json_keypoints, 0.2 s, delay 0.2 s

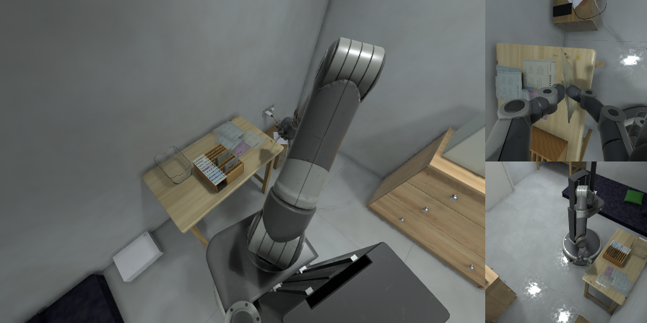R 526 -406 189, 48 -9 -87, -85 -29 -43, 0, tips 0 -12 177, 30 117 163, 0 11 180, -30 118 163. Base. Head -28 55. Camera 4 123 931, 51 -27 -82, -47 -88 0
{"arm": {"points": [468.3, -395.5, 294.4, 534.0, -403.0, 193.8, 517.0, -408.8, 185.1], "thumb": [0.0, -12.1, 176.6], "index": [30.3, 117.2, 162.6], "middle": [0.0, 11.0, 180.1], "ring": [-30.3, 118.5, 162.5]}, "base": [0.0, 0.0, 0.000], "head": [-0.488, 0.959]}

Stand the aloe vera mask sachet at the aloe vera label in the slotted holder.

{"arm": {"points": [486.0, -360.4, 331.2, 541.1, -382.5, 226.5, 523.2, -389.0, 220.3], "thumb": [0.0, -7.7, 174.9], "middle": [0.0, 3.4, 177.3], "ring": [-30.3, 119.9, 161.4]}, "base": [0.1, 0.0, 0.000], "head": [-0.486, 0.960]}
